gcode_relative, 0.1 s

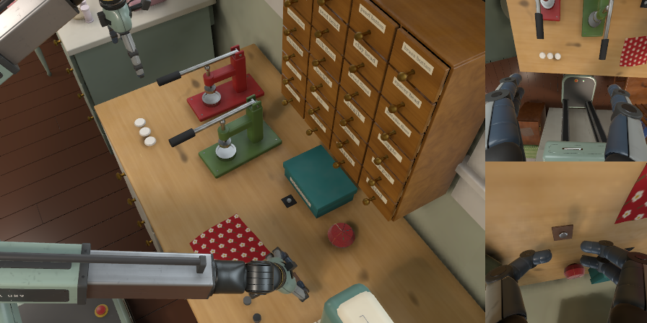R 730 -358 36, 50 18 -85, -9 98 15, 38, tips 0 -28 130, 12 27 131, -12 27 131. L 587 206 395, 0 0 -100, 0 -100 0, 126, tips 0 75 145, 12 -74 147, -12 -74 147. Camera 424 -775 1204, 25 54 -80, 88 -47 -5

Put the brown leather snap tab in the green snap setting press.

T1 G91 G1 X1.0 Y0.2 Z-7.5 A0.0 B0.0 C0.0 S38.7
